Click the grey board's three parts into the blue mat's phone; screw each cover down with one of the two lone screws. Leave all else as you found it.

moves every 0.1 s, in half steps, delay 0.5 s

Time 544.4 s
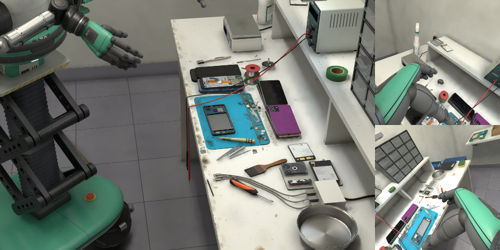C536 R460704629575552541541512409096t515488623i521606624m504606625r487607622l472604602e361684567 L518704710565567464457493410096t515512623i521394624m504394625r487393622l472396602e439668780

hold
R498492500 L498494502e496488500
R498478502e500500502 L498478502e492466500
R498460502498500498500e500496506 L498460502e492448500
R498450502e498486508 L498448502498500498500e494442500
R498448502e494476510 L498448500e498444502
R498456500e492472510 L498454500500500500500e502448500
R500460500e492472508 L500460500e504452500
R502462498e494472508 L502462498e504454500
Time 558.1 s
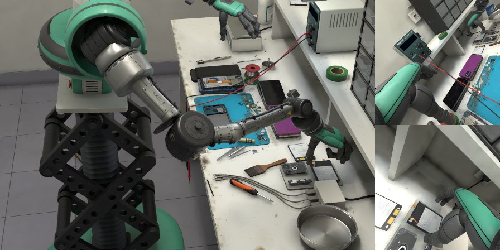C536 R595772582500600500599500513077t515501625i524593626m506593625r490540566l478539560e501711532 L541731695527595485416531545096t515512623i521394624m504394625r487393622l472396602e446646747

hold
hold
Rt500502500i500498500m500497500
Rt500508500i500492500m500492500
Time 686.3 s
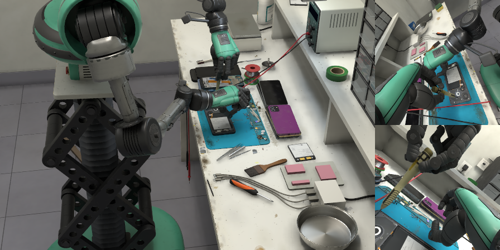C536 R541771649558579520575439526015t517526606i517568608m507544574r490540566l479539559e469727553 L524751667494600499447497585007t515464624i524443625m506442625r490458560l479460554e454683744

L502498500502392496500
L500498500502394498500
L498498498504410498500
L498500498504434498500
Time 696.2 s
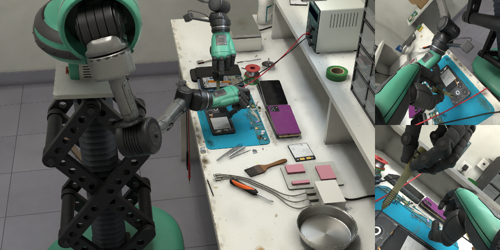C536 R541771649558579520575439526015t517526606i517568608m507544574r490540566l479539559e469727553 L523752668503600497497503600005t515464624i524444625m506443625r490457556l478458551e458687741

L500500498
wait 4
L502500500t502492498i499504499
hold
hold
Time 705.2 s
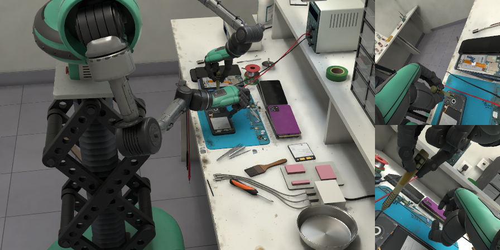C536 R541771649558579520575439526015t517526606i517568608m507544574r490540566l479539559e469727553 L524753667496600501582504443005t515463624i523445625m506443624r490457556l478458551e494689711

L500492500500498500500t500497499i500501500l501500502
L500492502500480498500t500497499r500501502l501501503e506480508
L500496502500456498500r500501503e507464514
L500498504500428500500e503460522
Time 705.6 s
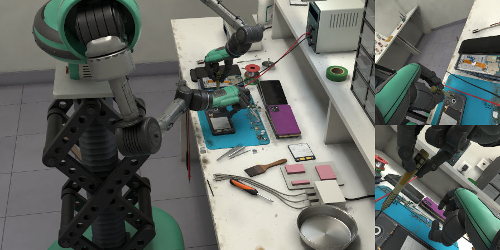C536 R541771649558579520575439526015t517526606i517568608m507544574r490540566l479539559e469727554 L524753667496600501582504443005t515464624i523444625m506443624r490457556l478458551e494687711

L498498504498406500500
L498498506498394500500e464500552
L496500506498392500500
L494498504498392498500
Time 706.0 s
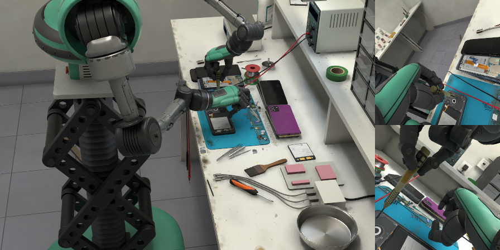C536 R541771649558579520575439526015t517526606i517568608m507544574r490540566l479539559e469727554 L524752667497600501590503456006t515464624i524444625m506442625r490458558l479459553e495683713

L494498502498392498500
L496498500498392498500
L496498500498392500500
L496500500498392498500
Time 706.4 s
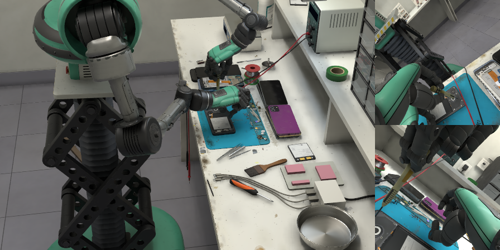C536 R541771649558579520575439526015t517526606i517568608m507544574r490540566l479539559e469727554 L523752668497600499596503528006t515464624i524444625m506442625r490458559l479459554e489682722

L496500500498392498500e418474552
L496498498498400498500
L496498498498410498500
L496500496500416498500
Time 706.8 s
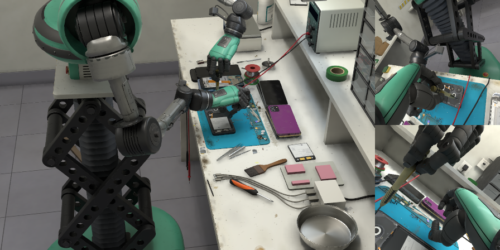C536 R541771649558579520575439526015t517526606i517568608m507544574r490540566l479539559e469727554 L523752668499600498547502588006t515464624i524444625m506442625r490458560l479459554e473682736

L498500494500422498500
L498500494498426498500e462518504
L500498494498424498500e460544496
L500500496500414498500e463564484
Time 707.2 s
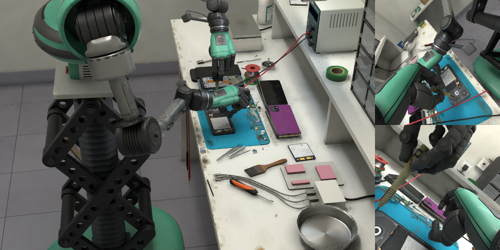C536 R541771649558579520575439526015t517526606i517568608m507544574r490540566l479539559e469727554 L522752668501600498475502597006t515464624i524444625m506442625r490458560l479459554e459677745

L502500496500406498500
L506498498500398498500
L508500498500394498500
L506500498500392498500t501497499r500500501l500500501
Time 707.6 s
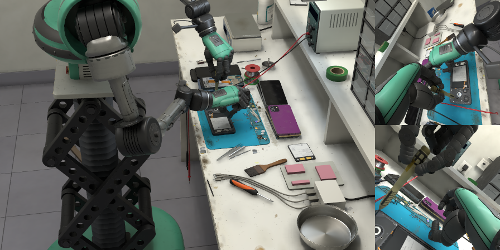C536 R541771649558579520575439526015t517526606i517568608m507544574r490540566l479539559e469727554 L522752667502600499427502568006t515464624i524444625m506442625r490458560l479459554e451680746

L504502498502394500500
L502502498502410500500
L500502498502432500500
L498502500502462502500
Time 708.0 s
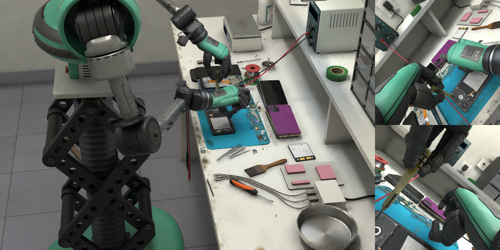C536 R541771649558579520575439526015t517526606i517568608m507544574r490540566l479539559e469727554 L523752667503600500400503503006t515464624i524444625m506442625r490458560l479459554e449697738

L498502500502486502500
hold
L500500500
hold
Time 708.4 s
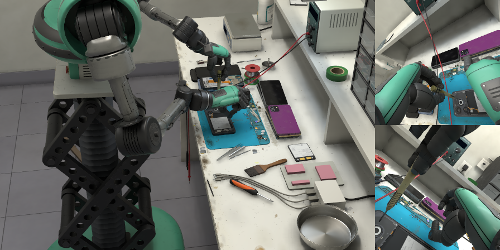C536 R541771649558579520575439526015t517526606i517568608m507544574r490540566l479539559e469727554 L524753666503600502419504441006t516464624i524444625m506442625r490458560l478459555e454713722

L500500506
L498502510
L498502508
hold
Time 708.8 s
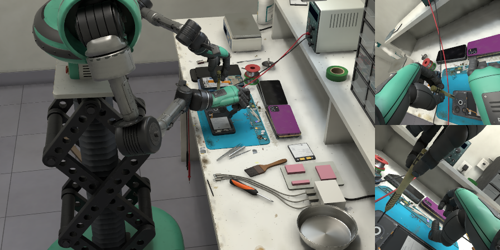C536 R541771649558579520575439526015t517526606i517568608m507544574r490540566l479539559e469727554 L524753666502600503423503436006t516464624i524444625m506442625r490458560l478459555e455714720

hold
hold
hold
hold
hold
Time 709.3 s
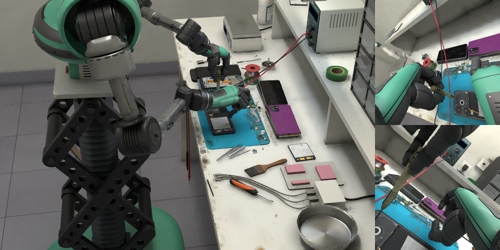C536 R541771649558579520575439526015t517526606i517568608m507544574r490540566l479539559e469727554 L523753668502600503423503437006t516464624i524444625m506442625r490458560l478459555e455714721

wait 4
L498500498
hold
hold
hold
L502498500
hold
hold
L500500500
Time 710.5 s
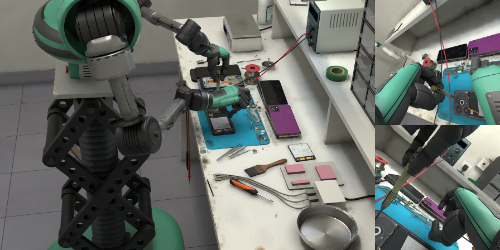C536 R541771649558579520575439526015t517526606i517568608m507544574r490540566l479539559e469727554 L523753668502600503423503437006t516464624i524444625m506442625r490458560l478459555e454714721

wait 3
L500500500
L500502500
hold
hold
L500498500
L500496500
hold
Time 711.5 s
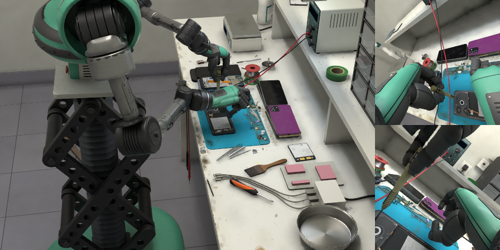C536 R541771649558579520575439526015t517526606i517568608m507544574r490540566l479539559e469727554 L524753668502600503423503437006t516464624i524444625m506442625r490458560l478459555e455714721

L500498502
hold
hold
hold
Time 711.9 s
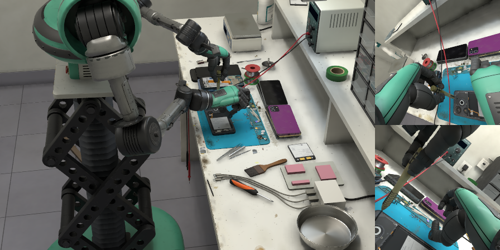C536 R541771649558579520575439526015t517526606i517568608m507544574r490540566l479539559e469727554 L524753668502600503423503437006t516464624i524444625m506442625r490458560l478459555e455714721

hold
hold
hold
hold
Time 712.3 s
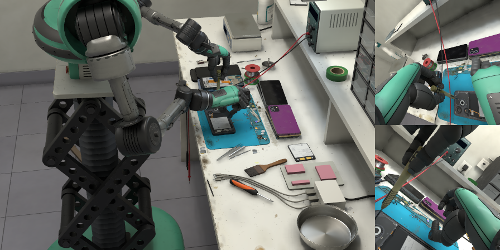C536 R541771649558579520575439526015t517526606i517568608m507544574r490540566l479539559e469727554 L524753668502600503423503437006t516464624i524444625m506442625r490458560l478459555e455714721

hold
L498500498
hold
hold
hold
L502498500
hold
hold
L500500500
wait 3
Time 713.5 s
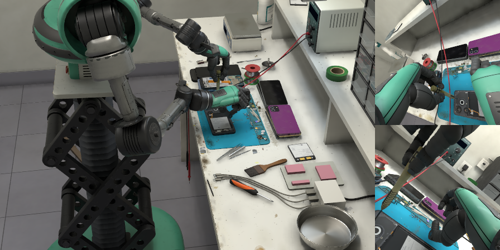C536 R541771649558579520575439526015t517526606i517568608m507544574r490540566l479539559e469727554 L524753668502600503423503437006t516464624i524444625m506442625r490458560l478459555e455714721

L500502500
hold
L500502500
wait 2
L498498500
L498494500
hold
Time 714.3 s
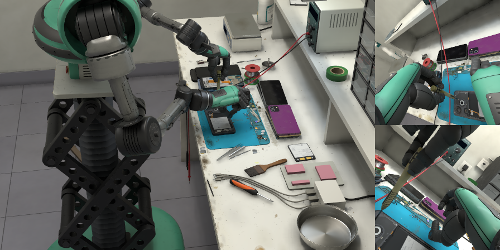C536 R541771649558579520575439526015t517526606i517568608m507544574r490540566l479539559e469727554 L524753668502600503423503437006t516464624i524444625m506442625r490458560l478459555e455714721

hold
hold
L500500500
hold
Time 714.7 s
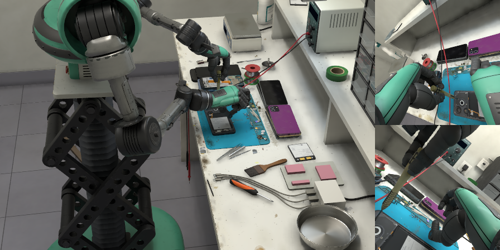C536 R541771649558579520575439526015t517526606i517568608m507544574r490540566l479539559e469727554 L523753668502600503423503437006t516464624i524444625m506442625r490458560l478459555e454714721

hold
hold
hold
hold
L502500500
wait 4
L500500500
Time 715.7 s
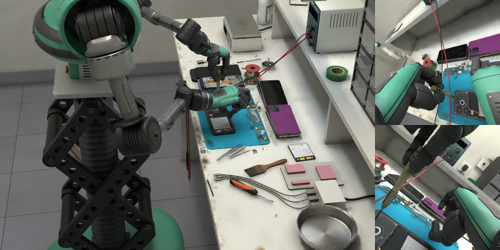C536 R541771649558579520575439526015t517526606i517568608m507544574r490540566l479539559e469727554 L523753668502600503423503437006t516464624i524444625m506442625r490458560l478459555e455714721

L500502500
hold
L500502500
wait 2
L498496500
L498494500
